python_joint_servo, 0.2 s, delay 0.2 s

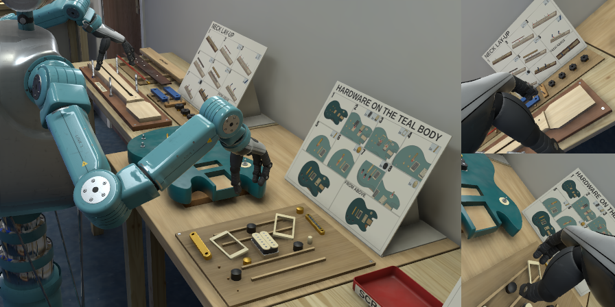R joints -6 59 41 112 76 -84 -12, 402 -489 980, 1 2 -100, 97 25 1, 49, tips 15 15 124, 21 79 126, 4 79 126. L joints 52 77 -25 137 68 -87 51, 420 318 1049, 0 0 -100, -100 0 0, 96, tips 15 12 123, 21 -106 124, 4 -106 125. Torso joints 286. Base. Camera -294 -1509 1612, 49 77 -41, 85 -53 1
right.servo_j([-0.112, 1.022, 0.707, 1.950, 1.329, -1.461, -0.207])
right.gripper.move(0.049)
right.move_thumb(0.015, 0.015, 0.124)
right.move_index(0.021, 0.079, 0.126)
right.move_middle(0.004, 0.079, 0.126)
left.servo_j([0.901, 1.352, -0.437, 2.388, 1.186, -1.512, 0.888])
left.gripper.move(0.096)
left.move_thumb(0.015, 0.012, 0.123)
left.move_index(0.021, -0.106, 0.124)
left.move_middle(0.004, -0.106, 0.125)
torso.move(0.286)
base.move(0.000, 0.000, 0.000)

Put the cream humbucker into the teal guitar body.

right.servo_j([-0.162, 0.957, 0.796, 1.821, 1.150, -1.418, -0.150])
left.servo_j([0.901, 1.352, -0.437, 2.388, 1.185, -1.513, 0.888])
